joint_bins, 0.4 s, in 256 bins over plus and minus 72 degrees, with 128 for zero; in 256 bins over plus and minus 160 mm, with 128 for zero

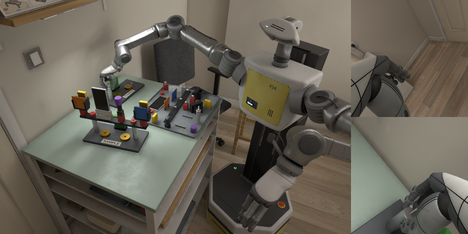R joints 89 102 -114 71 -84 39 -147, 553 -742 98, 0 0 -100, 74 -68 0, 15, tips 16 35 134, 27 67 135, 5 65 135, -11 44 66. L joints 66 86 -48 126 72 -76 60, 603 338 233, 0 0 -100, -100 0 0, 104, tips 9 10 133, 25 -112 135, 6 -113 135, -11 -113 131. Torso joints 625. Base. Camera 1037 518 872, -49 -63 -61, -79 61 0

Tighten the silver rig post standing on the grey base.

140 121 118 129 108 147 175 1 127 126 130 128 127 128 128 130 130 128 129 124 128 128 128 128 128 128 128 255 128 128 128 128 128 128 128 128 128 128 128 128 127 128 128 128
